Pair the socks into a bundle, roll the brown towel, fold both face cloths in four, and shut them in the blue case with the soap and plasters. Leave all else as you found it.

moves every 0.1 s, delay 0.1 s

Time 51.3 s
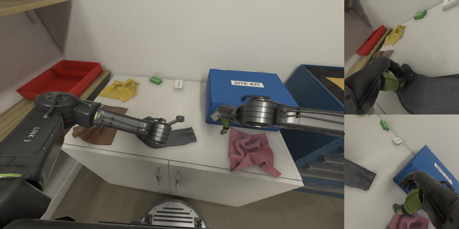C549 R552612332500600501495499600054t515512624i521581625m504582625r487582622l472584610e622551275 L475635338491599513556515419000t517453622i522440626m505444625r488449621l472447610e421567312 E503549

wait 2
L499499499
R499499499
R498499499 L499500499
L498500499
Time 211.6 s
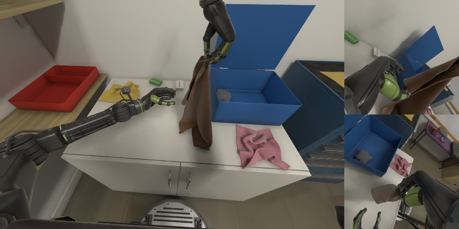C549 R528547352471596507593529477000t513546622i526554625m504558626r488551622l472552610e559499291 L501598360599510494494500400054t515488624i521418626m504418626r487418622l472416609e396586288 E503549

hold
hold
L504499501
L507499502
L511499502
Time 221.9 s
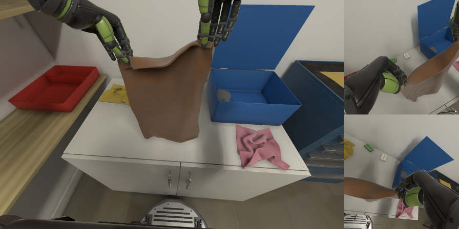C549 R519528331496599487530514595000t514546622i526555625m504557626r488551622l472552610e578489275 L470540336534594494482500402000t515461624i521447626m503447625r487453621l472451609e386528283 E503549

R497499477503485500500 L495483475501503513500
R497499474503485500500 L496484472501503513500m501511495
R496500472503484500500 L497485470501503513500e505480492
R496501473503485500500 L498487471501504512500e505479490
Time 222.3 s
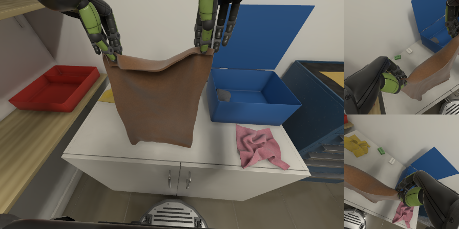C549 R517529321499600491507509599000t515546622i526555625m504557626r488551622l472552610e585490272 L466534325516599494478498402000t515461624i521447626m503447625r487453621l472451609e388521282 E503549

R497501476502487501500 L498489473500503511500t504466483i498523490
R498500480502490501500e510501492 L499492478500502509500
R499501485501493500500 L500494484500502506500
R499500491501496500500 L500496490500502503500t504465482
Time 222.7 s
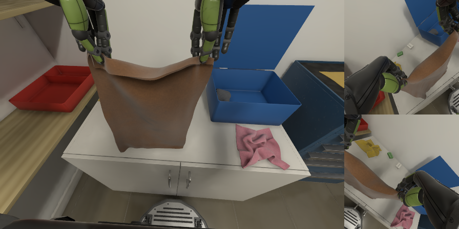C549 R516529312500600495489505599000t515546622i526555625m504557625r488551622l472552610e591491268 L465530315501600495475495403000t516461624i522447626m502448626r487453621l472451609e390513279 E503549

R499500496500498500500
L500499499500500501500
hold
hold
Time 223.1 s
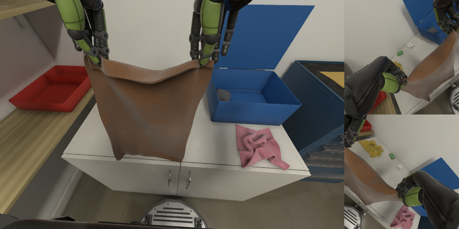C549 R515530310500600495486505599000t515546622i526555625m504557625r488551622l472552610e592491267 L465530313499600495474495404000t516461624i522447626m502448626r487453621l472451609e391512279 E503549

hold
hold
hold
R501499499
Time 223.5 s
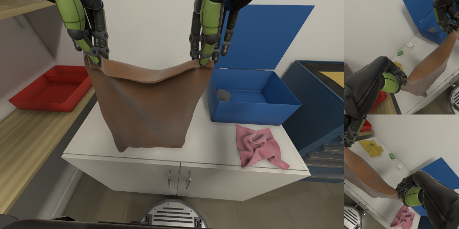C549 R515530310500600495486505599000t515546622i526555625m504557625r488551622l472552610e592491268 L465530313499600495474495404000t516461624i522447626m502448626r487453621l472451609e391512279 E503549

hold
hold
hold
hold
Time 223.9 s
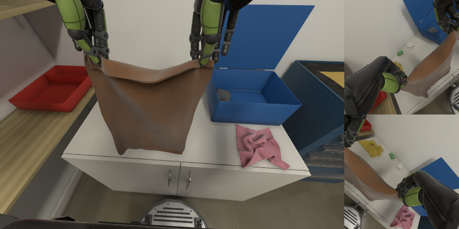C549 R515530311500600495486505599000t515546622i526555625m504557625r488551622l472552610e592491268 L465530313499600495474495404000t516461624i522447626m502448626r487453621l472451609e391512279 E503549

hold
hold
hold
hold
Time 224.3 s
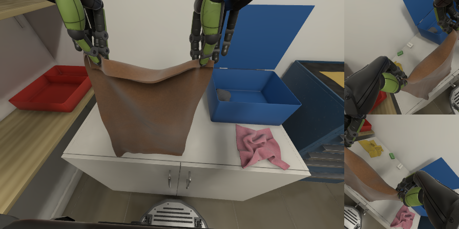C549 R515530311500600495486505599000t515546622i526555625m504557625r488551622l472552610e592491268 L465530313499600495474495404000t516461624i522447626m502448626r487453621l472451609e391512279 E503549

hold
hold
hold
hold
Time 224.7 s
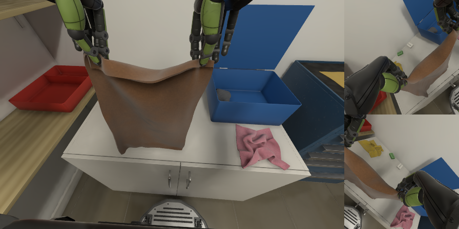C549 R515530311500600495486505599000t515546622i526555625m504557625r488551622l472552610e592491267 L465530313499600495474495404000t516461624i522447626m502448626r487453621l472451609e391512279 E503549

hold
hold
hold
hold
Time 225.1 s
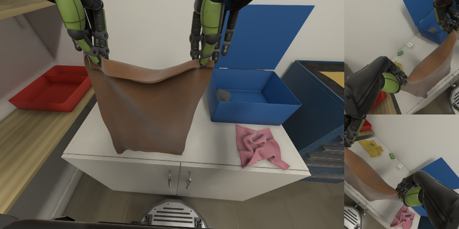C549 R515530311500600495486505599000t515546622i526555625m504557625r488551622l472552610e592491267 L465530313499600495474495404000t516461624i522447626m502448626r487453621l472451609e391512279 E503549

hold
hold
R501500499 L500500499
R502506499 L500506499499500500500
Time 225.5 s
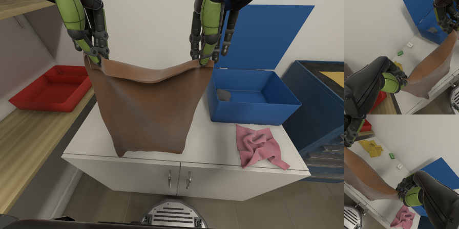C549 R515530311500600495486505599000t515546622i526555625m504557625r488551622l472552610e592491267 L465530313499600495474495404000t516461624i522447626m502448626r487453621l472451609e391512279 E503549

R502513500499500500500 L500513500498499500500
R503519503497500499500 L500519504498499501500
R504524507497499499500 L500523508498500501500
R504526514497499500500 L501526516497500501500
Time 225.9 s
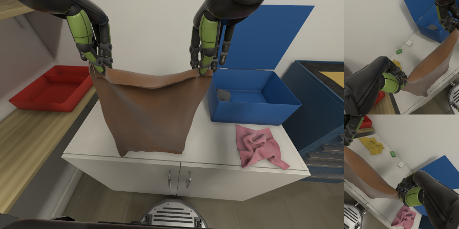C549 R516536312502600492486508599000t515546622i526555625m504557625r488551622l472552610e593493270 L464536315498600493475492404000t516461624i522447626m502448626r487453621l472451609e390515280 E503549

R503526521497500500500e499509514 L501526522497500501500
R503525525 L501524525
R503524524499500500500 L501524525499500500500
R503524523 L501523524e502509508
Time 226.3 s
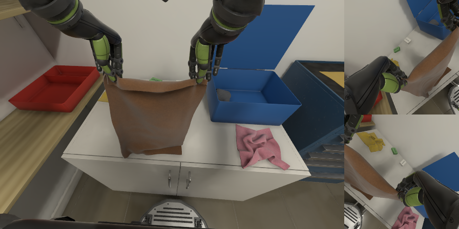C549 R517548321502599488486512598000t515546622i526555625m504557625r488551622l472552610e593497275 L464548324497599489475488404000t516461624i522447626m502448626r487453621l472451609e390520283 E503549

R503524523 L502523523
R503523524501500500500 L502523523
R503523524 L502523524501500500500
R503523524502500500500e496511513 L502523525
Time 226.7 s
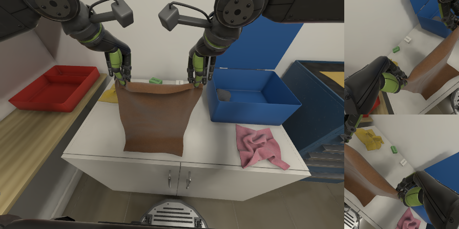C549 R518558332502599488486512598000t515546622i526555625m504557625r488551622l472552610e592503282 L465558335497599488475488404000t516461624i522447626m502448626r487453621l472451609e391524287 E503549

R503523524e496510512 L502523525502500500500
R503523524e496512513 L501522524
R503523524501500500500e495514514 L502522523
R502523524502500500500e495515514 L502523524501500499500
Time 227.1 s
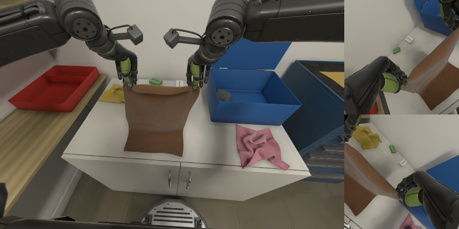C549 R519569343502599489486511598000t515546622i526555625m504557625r488551622l472552610e590508288 L465569346497599490475489404000t516461624i522447626m502448626r487453621l472451609e393529292 E503549

R502523523502500501500e495515513 L502523524502500499500
R503523523502500501500e495515512 L502523524
R503524523502500500500e494515513 L502523524503500500500
R503523523503500500500e494516513 L502523524503500499500
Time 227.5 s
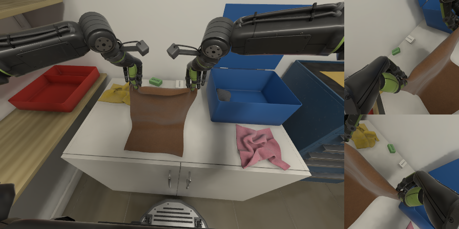C549 R520579354501600491486509599000t515546622i526555625m504557625r488551622l472552610e588514293 L466579357498600491475491404000t516461624i522447626m502448626r487453621l472451609e396534296 E503549

R502523524503500501500e494517512 L502523523503500499500
R502524523503500501500e492517512 L501523523503500499500
R502523523503500500500 L502523524503500499500
R503523523504500500500 L502523524503500499500
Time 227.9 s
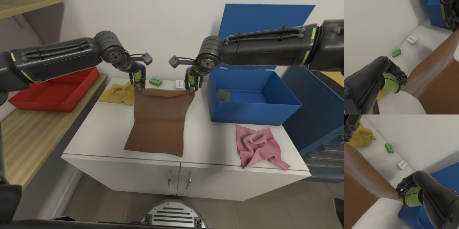C549 R521590365501600495486505599000t515546622i526555625m504557625r488551622l472552610e585521298 L466590368499600495474495403000t516461624i522447626m502448626r487453621l472451609e399539300 E503549

R503523523504500501500 L502523523504500500500
R502523523504500501500 L502523523504500500500
R502523523504500501500 L502523523504500499500e512512509
R502523524504499500500 L502523524504500499500
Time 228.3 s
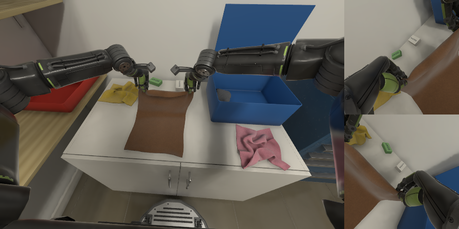C549 R521601376500600500486500599000t515546622i526555625m504557626r488551622l472552610e582529303 L467601379500600499474499403000t516461624i522447626m502447626r487453621l472451609e403545304 E503549

R503523524504500500500 L502522524504500499500
R502523523504500501500e486521509 L502522524504499499500
R502523523505500501500e486522508 L502522524505499498500
R502522523505500501500e486524507 L502523523505500499500
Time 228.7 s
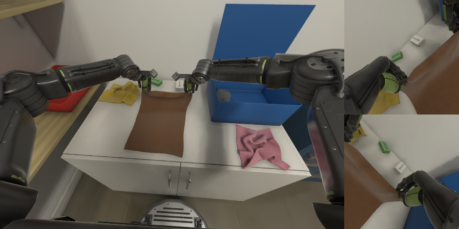C549 R522611387499600505486495599000t515546622i526555625m504557626r488551622l472552610e577538307 L468611390501600505475505403000t516461624i522447626m502447626r487453621l472451609e409551307 E503549

R502522523505500501500e487529506 L502522523505500499500
R501520521505500501500e489531504 L502520521505500499500m503511494
R502518518505500500500 L502517518505500499500
R502512513504500500500 L502512513504500499500
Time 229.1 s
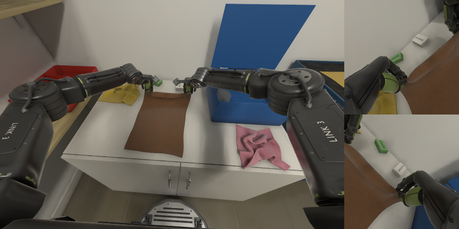C549 R523621397498599511486489598000t515546622i526555625m504557626r488551622l472552610e572550309 L468622400503599511475511404000t516461624i522447626m504447626r487453621l472451609e416558310 E503549

R501508508503500500500 L501508508
R500503503 L500503503
L500500500501500500500
hold
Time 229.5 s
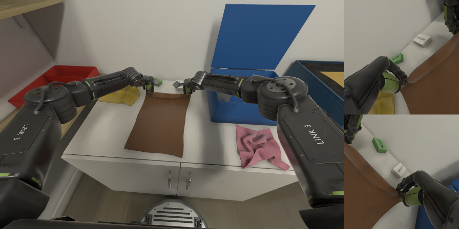C549 R523625401498599514486485598000t515546622i526555625m504557626r488551622l472552610e568555310 L468625404504599514475514404000t517461624i522447626m506447626r487453621l472451609e420562311 E503549

hold
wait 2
R499500500502502501500 L500501501501500500500
R498501501503503501500 L499503505502501499500
R496504501503505500500 L498505507504502499500
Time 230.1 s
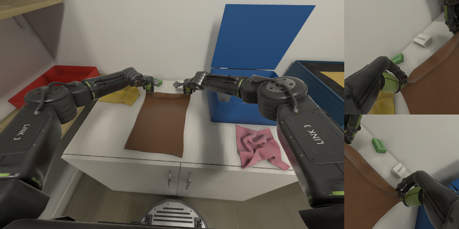C549 R523625401498599516487484598000t515546622i526555625m504557626r488551622l472552610e568555310 L468625405504599515475515404000t517461624i522447626m506447626r487453621l472451609e421562311 E503549

R496504501505506500500 L496506509505502499500
R495505500506506501500e495512500 L495507508506501498500
R496505499507506501500e497512499 L495507506507501498500
R496504497507504501500e498511500 L496506503507501498500
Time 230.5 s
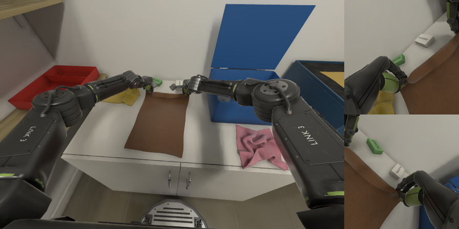C549 R521627403499597522495478597000t515546622i526555625m504557626r488551622l472552610e566558310 L467628409506598521473522406000t517461624i522447626m506447626r487453621l472451609e422566311 E503549

R496502497507502500500 L496504500507501498500
R497503495508501500500 L495503497508500498500
R497502494509500500500 L496502494508500498500
R498502492509500500500 L497502491508500497500e486515490
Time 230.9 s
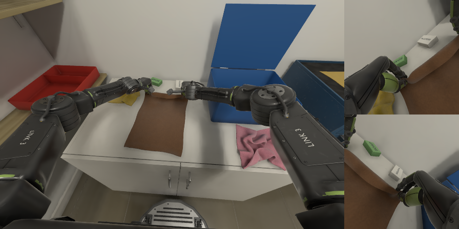C549 R519629402500594533500467594000t515546622i526555625m504557626r488551622l472552610e566561310 L464631410509595531473533410000t517461624i522447627m506447626r487453621l472451609e419570309 E503549

R497502490509500501500 L498501489509500497500e485519488
R497502489509500501500 L498502489509500497500
R498503488509499500500e506508497 L497502489509500497500
R498505488509499500500 L498504489509500498500
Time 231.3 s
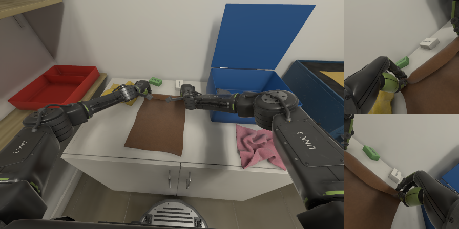C549 R518629399500589545500455589000t515546622i526555625m504557626r488551622l472552610e570565309 L463631407513590542474544414000t517461624i522447627m506447626r487453621l472451609e412578304 E503549

R499506488508500500500 L498506489509500498500
R499508488507500500500 L498508489508500498500
R499508489507500501500 L498508489507500498500
R500507491506500501500 L499506491506500498500
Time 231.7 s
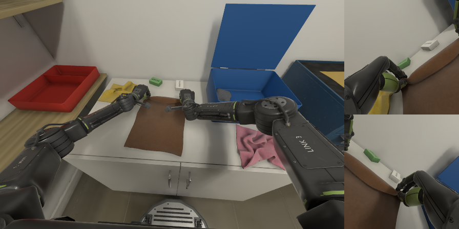C549 R517632395500583556499444583000t515547622i526555625m504557626r488551622l472552610e572570307 L462634403516583553476555420000t517461624i522447627m506447626r487453621l472451609e409591296 E503549

R500504494504500500500 L500504494504500499500
L500502497
hold
R501499499
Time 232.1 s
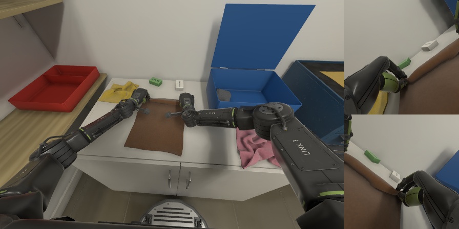C549 R517635393500579561500439579000t515547622i526555625m504557626r488551622l472552610e572573307 L462636401518580558477560424000t517461624i522447627m506447626r487453621l472451609e409598291 E503549

hold
Rt505526486
Rt503518491i494486494m501491496r500501500l500501500
Rt501502499i495494498m500497498r500505500l500505500
Rt501490502i497501499m500501499r500508500l501506500
Rt502488503i498502500l500506500
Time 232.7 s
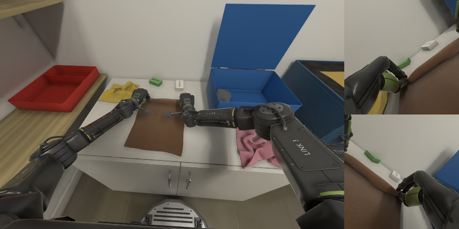C549 R517635393500579561500439579000t513546622i523556626m504557626r488552622l472554610e572573306 L462637401518580558477560424000t517461624i522447627m506447626r487453621l472451609e410598291 E503549

Rt503489502i498502499m501500499l500504500
Rt502491501i498505500m501504500r500504500l500506500
Rt500496500i499503500m500503500
Rt500499500
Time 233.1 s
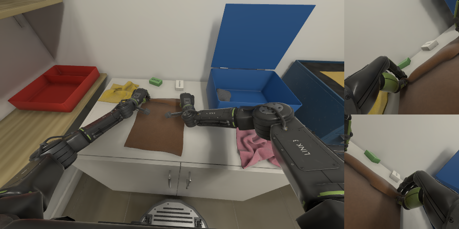C549 R517635393500579561500439579011t515533624i521559625m504559625r488559622l473561610e572573306 L462637401518580558477560424000t517461624i522447627m506447626r487453621l472451609e410598291 E503549

hold
Rt500498500i501503500m500504500r500504500l500503500
R501498498
R501497498t500495500i500505500m500505500r500505500l500505500
R500495498
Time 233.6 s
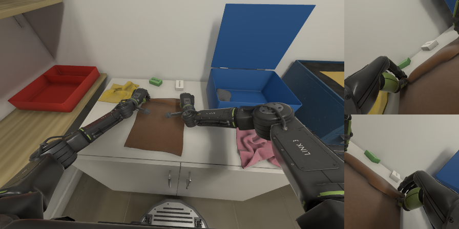C549 R517635393500580561500439580018t515530624i521563625m504564625r488564622l473566610e573573306 L462637401518580558477560424000t517461624i522447627m506447626r487453621l472451609e410598291 E503549

R500494497t500496500i500504500m500504500r500504500l500504500
R501492495i500503500
R501490492t500497500i500503500m500503500r500503500l499503500e504492501
R501489491e506491500
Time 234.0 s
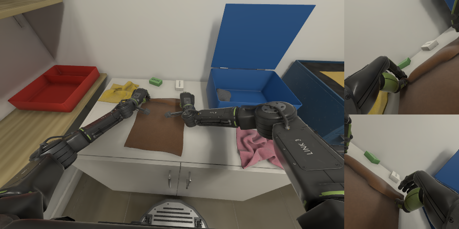C549 R517633392499580561500439580027t515526624i521568625m504568625r488569622l473571610e574572306 L462637401518580558477560424000t517461624i522447627m506447626r487453621l472451609e410598291 E503549

R501489490i500502500e506493500
R501490492i500501500e505494500
R501493494
hold
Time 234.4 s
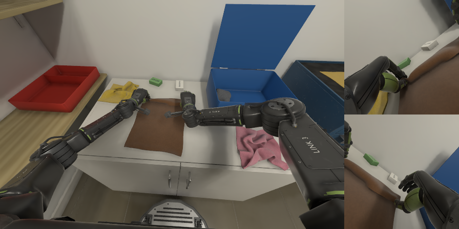C549 R517628388499579561500439579031t515524624i521570625m504570625r488571622l472573610e576569307 L462637401518580558477560424000t517461624i522447627m506447626r487453621l472451609e410598291 E503549

R500498498
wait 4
Lt503469484i497521490m499510494r500499500l500499500
Lt501481493i498512495m499505497r500496500l500496500
Lt499496499i499499500m498500499r500492500l501494500
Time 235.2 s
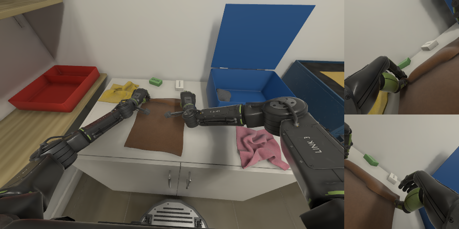C549 R517628388500580561500439580031t515524624i521570625m504570625r488571622l472573610e577568307 L462637401518580558477560424000t517460624i522447627m506447626r487453621l472451609e410598291 E503549

Lt499502500i499499498m499498499r500492500l500493500
Li499500498
Lt499501500l499496500
Lt499503500i500498498m500497499r500497500l500496500
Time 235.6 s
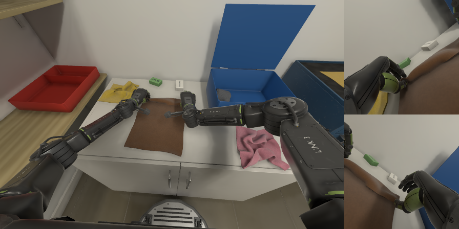C549 R517628388500580561500439580031t515524624i521570625m504570625r488571622l472573610e577568307 L462637401518580558477560424004t516463624i521444626m504444625r487445621l473444609e410598291 E503549

Li500497499
Lt499506500i500494499m500494500r500495500l500495500
Lt500504500i500496501m500497501
L501498498t500505500i500495501m500495501r500494500l500494500
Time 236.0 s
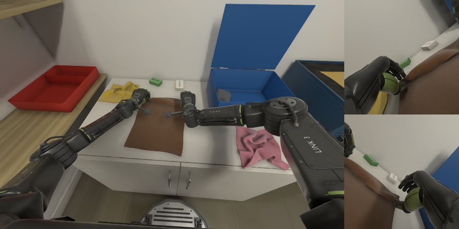C549 R517628388500580561500439580031t515524624i521570625m504570625r488571622l472573610e577568307 L462637401518580558477560424011t515466624i521440624m504440625r487441621l472439609e410598291 E503549

L501497498
L500496498t500504500i500496501m500495500r500495500l500495500
L499495498i500497500
L499493496t500504500i500496500m500496500r500496500l500496500
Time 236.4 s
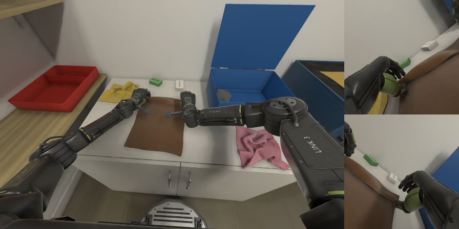C549 R517628388500580561500439580031t515524624i521570625m504570625r488571622l472573610e577568307 L462636401518580558477560424021t515471624i521435625m504435625r487435621l472433609e409598291 E503549

L499491494
L498489492t500503500i500497500m500497500r500497500l500497500
L498488491
L498489491t500502500r500498500l500498500
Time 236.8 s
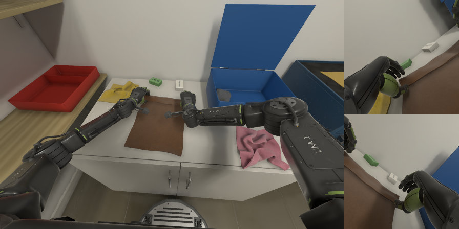C549 R517628388500580561500439580031t515524624i521570625m504570625r488571622l472573610e577568307 L461633399518580558477560424029t515475624i521431625m504431625r487431621l472429609e406596290 E503549

L499492492r500499500
L499495495
hold
L501498499
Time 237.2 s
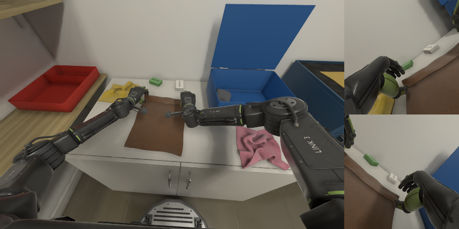C549 R517628388500579561500439579031t515524624i521570625m504570625r488571622l472573610e577568307 L460630396518580558477560424032t514477624i521430625m504430625r487429621l472427609e403595288 E503549

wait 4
L500498499
hold
L501498499
hold
hold
R501498499 L501498499
Re500501500 Le499500502
R501498500e501502501 Le497501503
